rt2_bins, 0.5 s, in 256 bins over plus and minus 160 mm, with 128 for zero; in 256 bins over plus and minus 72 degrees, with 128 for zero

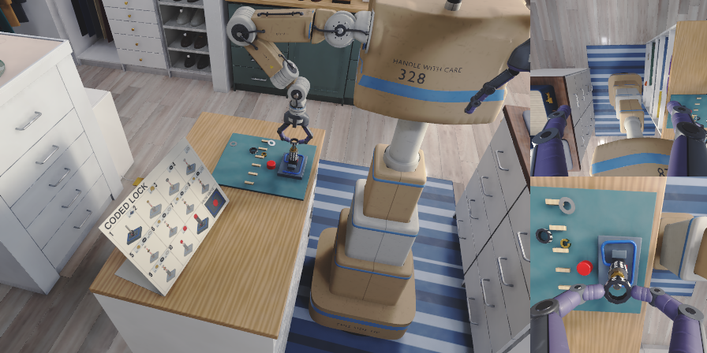R 12 -398 139, -1 -1 -100, 2 100 -1, 30, tips 0 -25 130, 0 22 130. L 396 82 616, 1 0 -100, 0 -100 0, 126, tips 0 75 146, 0 -74 147. Base. Camera 1119 -258 1062, -69 -16 -70, -22 98 -1

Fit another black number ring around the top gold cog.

0 128 128 108 127 128 128 225 128 129 128 128 127 128 128 128 128 128 128 128 0 128 128 128 128 128 128 128 128 128
